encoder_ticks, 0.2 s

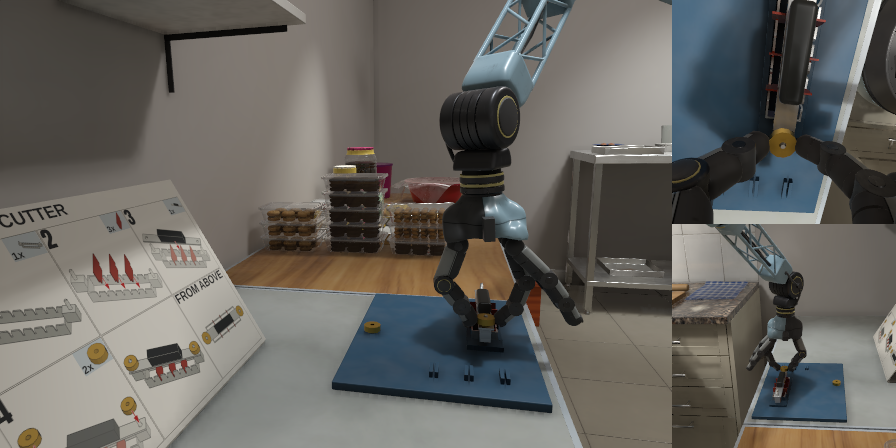R joints 43 56 47 106 -54 48 -127, 681 -92 69, -6 2 -100, -94 32 7, 22, tips 0 -25 175, 30 112 168, 0 20 177, -30 110 168. Torso joints 478. Camera 1005 537 334, -16 -97 -19, -99 17 -2
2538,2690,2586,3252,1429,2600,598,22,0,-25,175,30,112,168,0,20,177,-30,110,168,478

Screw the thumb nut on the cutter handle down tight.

2521,2663,2545,3260,1482,2549,829,7,0,-18,173,30,105,172,0,11,174,-30,102,173,477
